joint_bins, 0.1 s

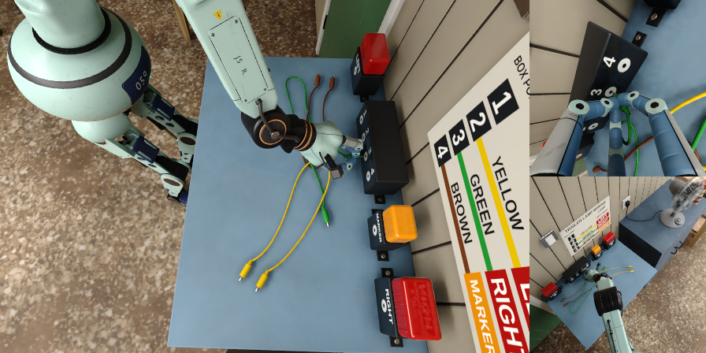R joints 22 49 97 -58 -37 -142, 653 -148 47, 77 21 -60, -61 -2 -79, 2, tips 0 -5 142, 10 2 145, -10 2 145. Torso joints 285. Base. Camera 515 -482 628, -8 38 -92, 98 20 0

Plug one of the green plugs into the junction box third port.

128 128 128 128 128 128 0 128 123 130 133 131 132 122 131 132 128 128 128 128
